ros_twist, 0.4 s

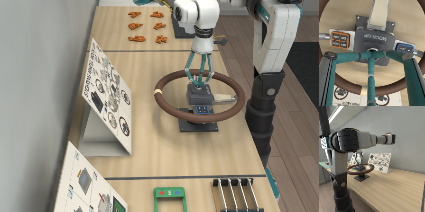R 296 78 172, 0 0 -100, 37 93 0, 0, tips 0 -7 195, 4 1 195, -5 1 195. Base. Camera 568 1324 957, -8 -81 -58, -100 8 2

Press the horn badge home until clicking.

twist: {linear: {x: -0.003, y: 0.002, z: 0.119}, angular: {x: 0.00, y: 0.00, z: 0.00}}
gripper: {position: 0.072}
thumb: {thumb_x: 0.000, thumb_y: -0.083, thumb_z: 0.010}
index: {index_x: 0.081, index_y: 0.047, index_z: 0.015}
middle: {middle_x: -0.081, middle_y: 0.047, middle_z: 0.015}
cmd_vel: {linear: {x: -0.001, y: 0.001}, angular: {z: 0.001}}
